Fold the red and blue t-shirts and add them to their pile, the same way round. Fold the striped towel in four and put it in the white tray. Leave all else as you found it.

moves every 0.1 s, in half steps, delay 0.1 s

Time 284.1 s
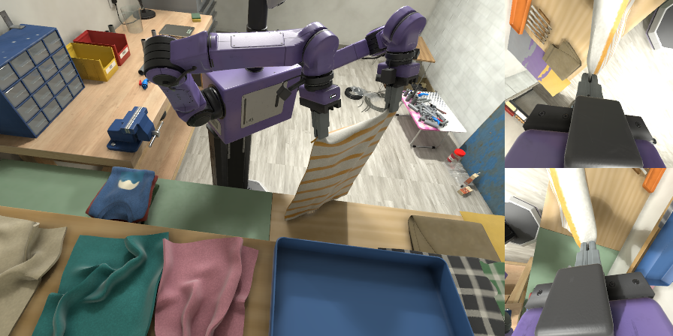C549 R554614374525593473543464417004e458577392 L612614406518593468455537581004e628601494

hold
hold
hold
hold
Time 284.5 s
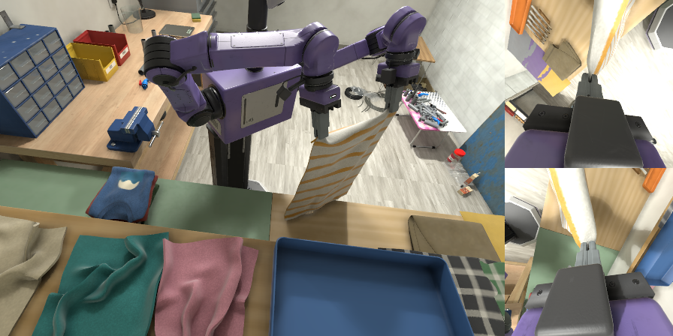C549 R554614374525593473543464417004e458577392 L612614406518593468455537581004e628601494

hold
hold
hold
hold
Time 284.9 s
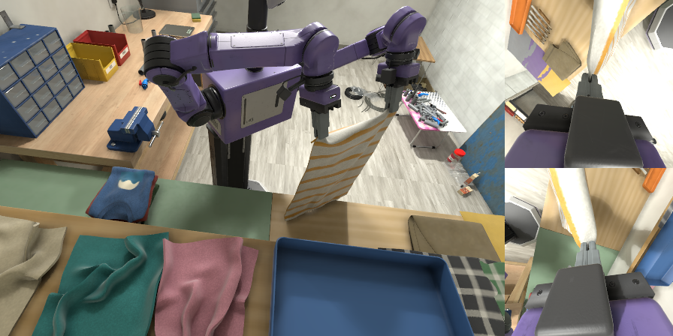C549 R554614374525593473543464417004e458577392 L612614406518593468455537581004e628601494

hold
hold
hold
hold
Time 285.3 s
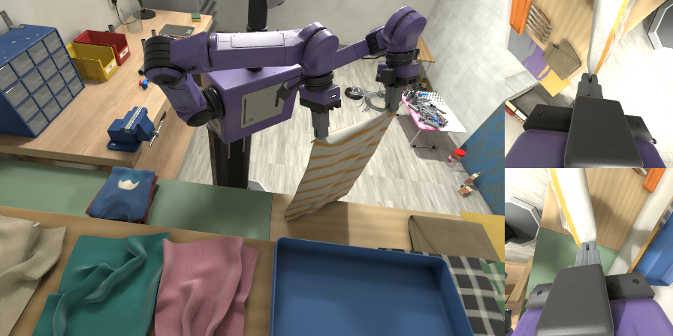C549 R554614374525593473543464417004e458577392 L612614406518593468455537581004e628601494

hold
B500500499
B500500492
B500500480
B500500467
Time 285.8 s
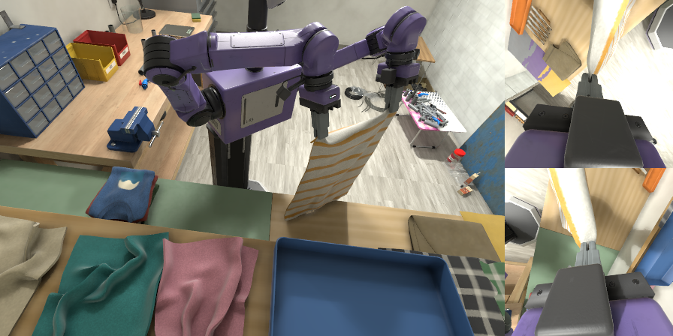C549 R553614374525593473543464417004e457577392 L612614405517593467456537582004e628601493

R494500497 L494498497 B500500455
B500500445
B500500437
B500500430
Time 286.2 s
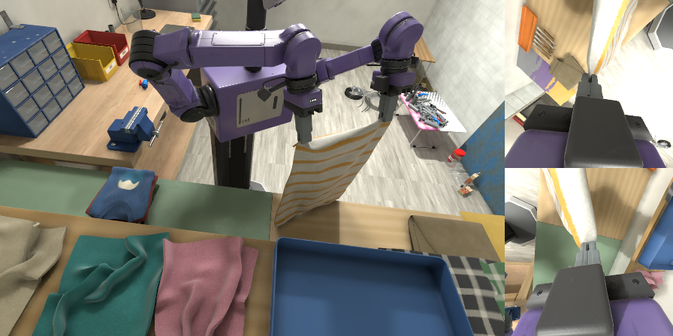C549 R540614369521593470532464412004e446577399 L601614392513593466466537586004e629600477

L499500499 B500500425
B500500423
B500500423
B500500424
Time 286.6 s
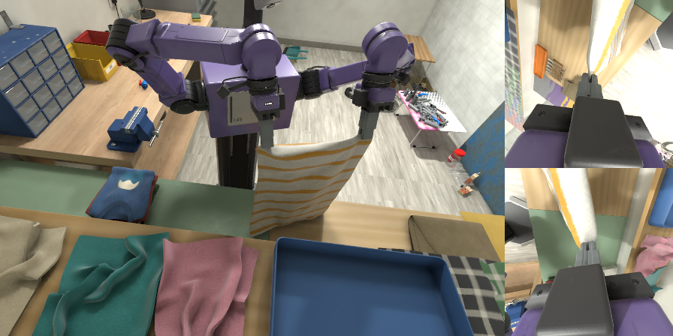C549 R511614363513593465510464407004e426577418 L577614370504593463488537592004e623600443

R499498501 B500500427
R499498501500502500500 L500498503500502500500 B500500433
B500500441
R501500501 B500500451
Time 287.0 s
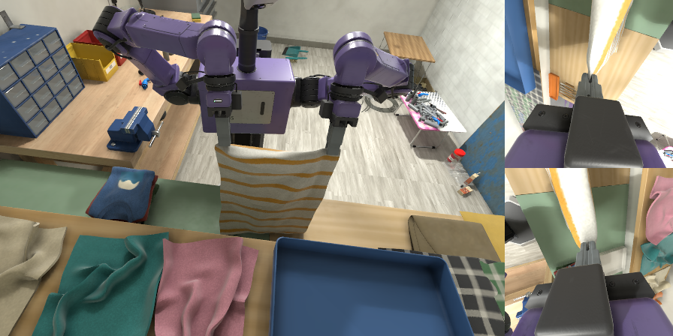C549 R489614364506593464492464407003e418577431 L555614359497593463506537593004e616600425

L504500502 B500500461
B500500473
R504500499 B500500486
L504498502
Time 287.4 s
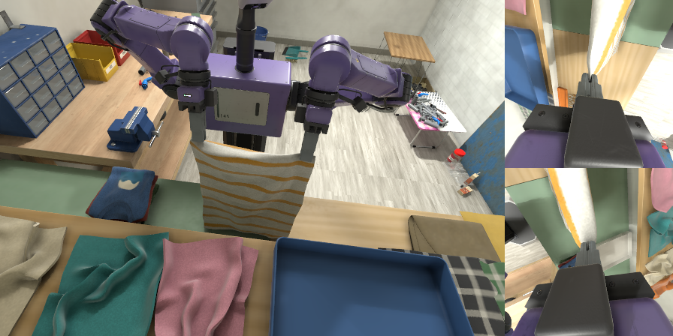C549 R475614367502593463480464409003e412577442 L540614354493593464518537591004e609600412

hold
R503498500
L500500500
hold
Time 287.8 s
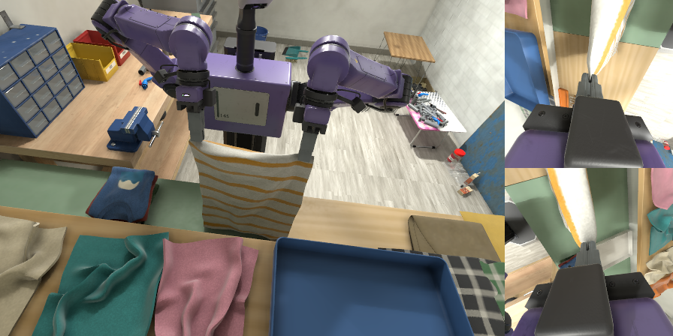C549 R475614367501593463479464409003e413577443 L540613354492593464518537591004e608600411

hold
hold
hold
hold
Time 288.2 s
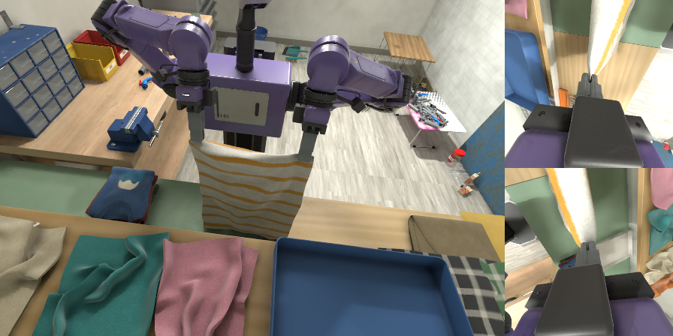C549 R475614367501593463479464409003e413577443 L540614354492593464518537591004e608601411

hold
hold
hold
hold
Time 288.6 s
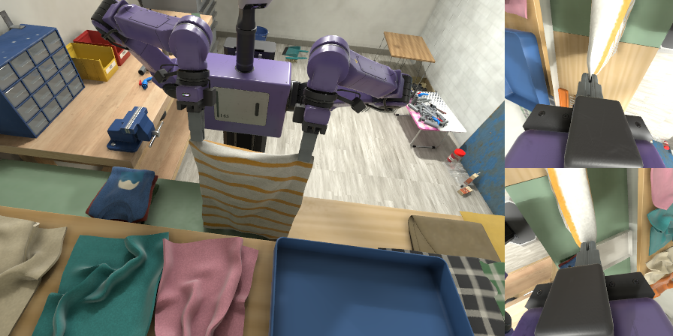C549 R475614367501593463479464409003e413577443 L540614354492593464518537591004e608601411

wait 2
R490496495499498501500 L494496500500498500500
R482492489498498504500 L486492499497496500500
R470486482497496508500 L475486496497494500500
R461482476497494511500 L468482494494494500500
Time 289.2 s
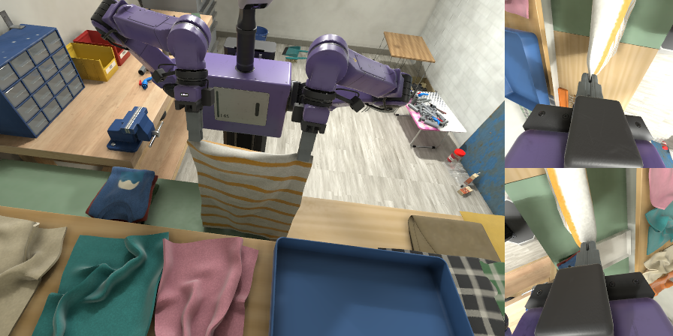C549 R473613366501593463481463409003e412577443 L538613353493593463517537591004e608600411

R459482473497492511500 L468482494494492500500
R463484474495492510500 L469484496494492500500
R468486480497494508500 L476486497
R477488486497496506500 L482490498497496500500
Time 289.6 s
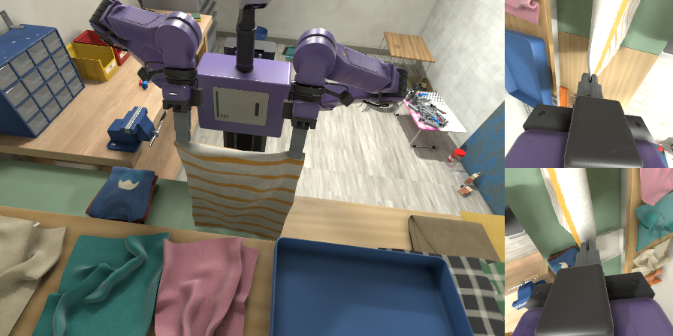C549 R467610362497592461487461409003e412578442 L533610352495592461512540591004e603596410

R486492491
L496496498
R499498499499500501500
L500498500
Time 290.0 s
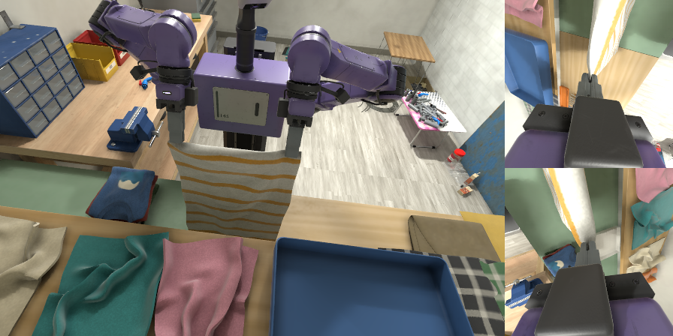C549 R464609360496591460489460409003e411579441 L531609352495591460511540591004e601595410

hold
hold
hold
hold
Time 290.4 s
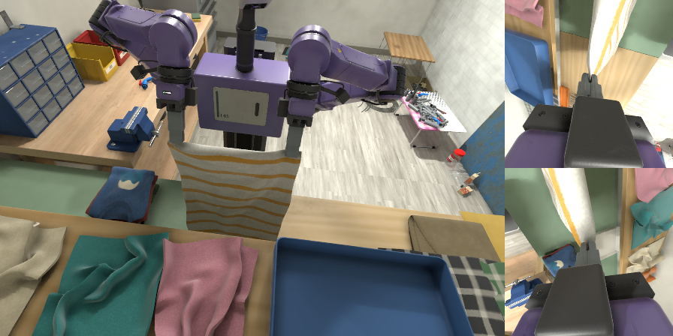C549 R464609360495591459489459409003e411578442 L531609352495591460511540591004e601594410

hold
hold
hold
hold
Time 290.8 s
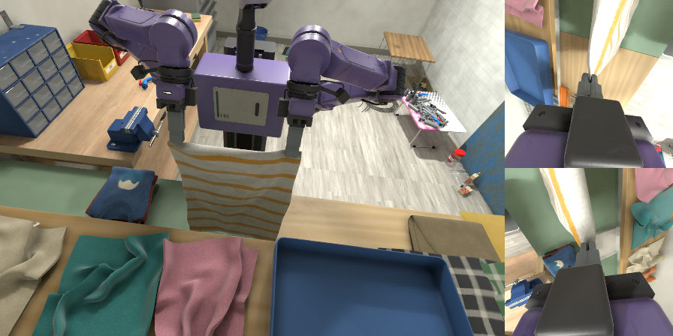C549 R464609360495591459489459409003e411578442 L531609352495591460511540591004e601594410

hold
R499500501 L501500501
R496500501 L504500502
R493500501 L506500500
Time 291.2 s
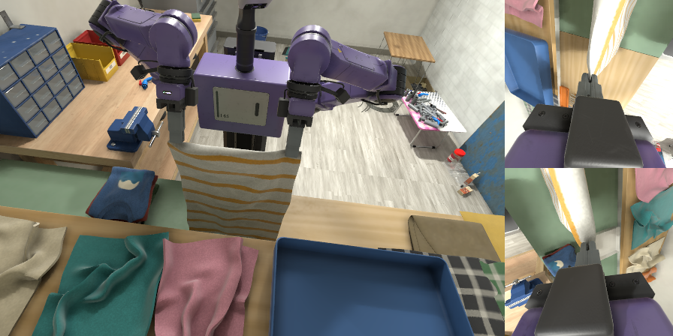C549 R464609360495591459489459409003e411579442 L531609352495591460511540591004e601595410

R493500501 L507498499
R493500501 L507498499500498500500
R491500502 L509500498
R500500500 L500500500500500500500
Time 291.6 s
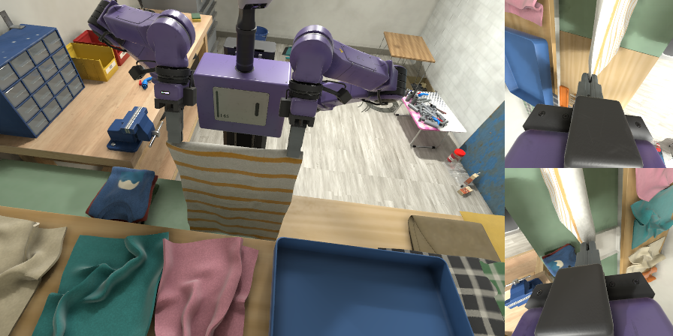C549 R463609360496591459489459409003e410579442 L532609352495591460511540591004e601595410

hold
hold
hold
hold
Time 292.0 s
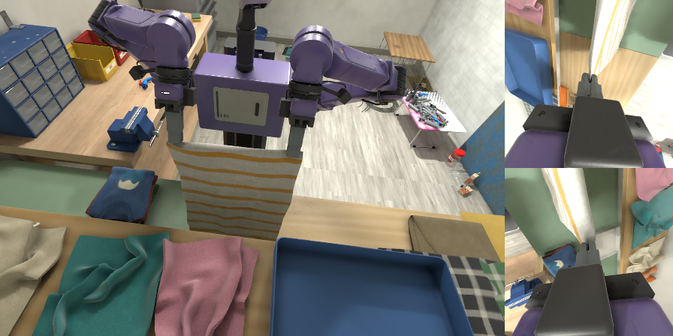C549 R464609360496591460489459409003e410579442 L532609352495592460511540591004e601595410

hold
hold
hold
hold
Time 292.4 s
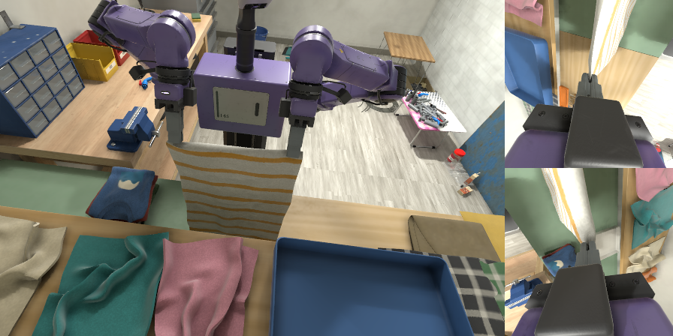C549 R464609360496591459489459409003e410579442 L532609352495592460511540591004e601595410

hold
hold
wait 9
R497498481497500503500 L497498481494500500500
R495498462493500501500 L495498462492500500500
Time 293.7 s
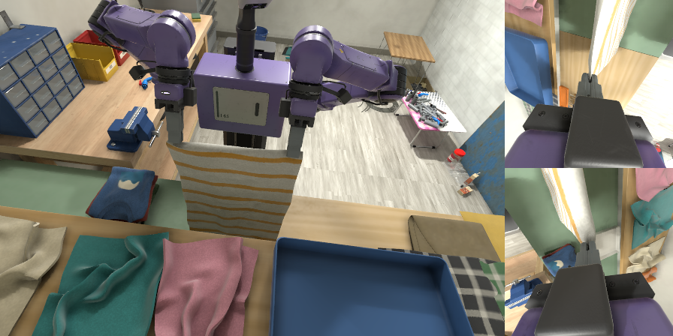C549 R464609360496591459489459409003e410579442 L532609352495592460511540591004e601595410

R493500439489500502500 L490500439487500501500
R491502425483500502500 L489502426483498502500
R491502427481500503500 L489502429480498502500
R493504442481500503500 L493504442480500502500e494520478
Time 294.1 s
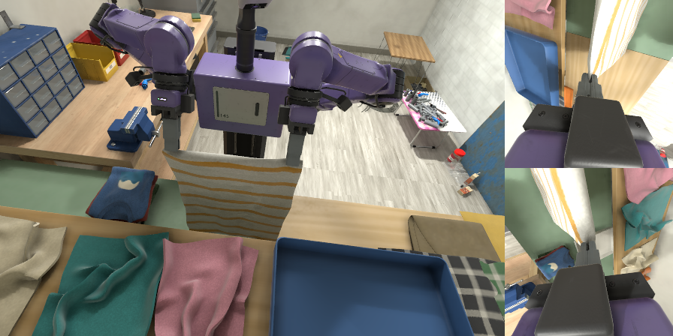C549 R463609352495589455490455411003e412579438 L531609344495589455510545589004e599596407

R495510459484500504500 L495512459484500501500e502524482
R497520473 L498520472489500502500
R497532481e486514488 L498532483
R498538491497500500500 L499538490
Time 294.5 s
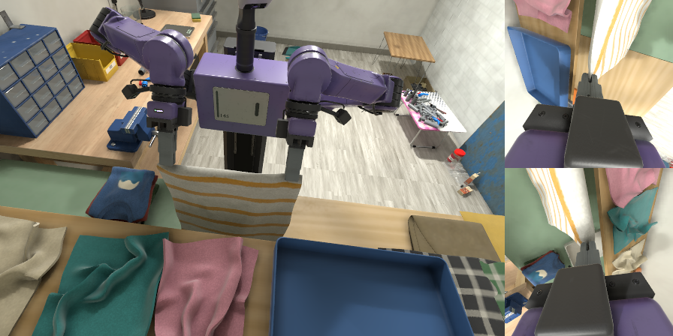C549 R462611343493585447490447416003e413581435 L530611335494585447509553584004e598599404

R499540501501500499500 L500540503501500499500
R501538516504500499500 L502540514504500499500
R502538526507500499500 L504538526506500497500
R503540533507500499500 L504538531507500499500
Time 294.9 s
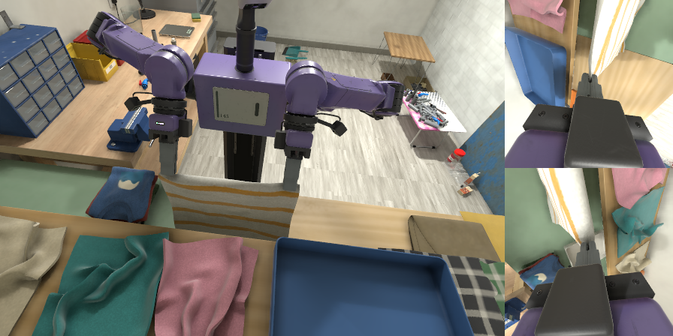C549 R462618342494585448490447416003e411583434 L529618335494585447510553584004e600602403

R504542537510500499500 L504542537510500499500
R505546541511500501500 L504546540511500498500
R505548544513500499500 L506548546513500499500e520514507
R505550550513500499500 L508550550513500499500e522518507
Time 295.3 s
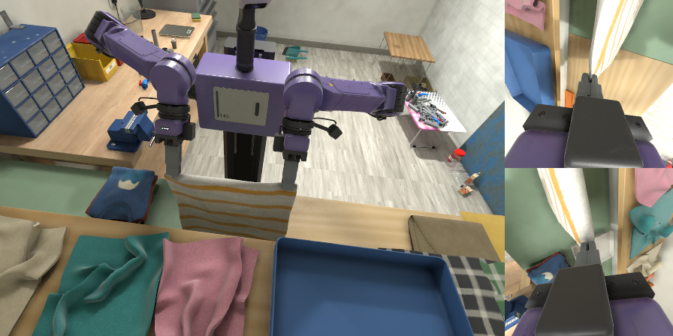C549 R462626349494588453490452413003e408583436 L530626341495588452510548587004e604603405

R506550554513500499500 L507550553513500499500
R507550556513500499500 L506552554514500498500
R507550556514500498500e483506508 L506552554514500498500
R506552554514500498500e483508505 L506552554516500496500
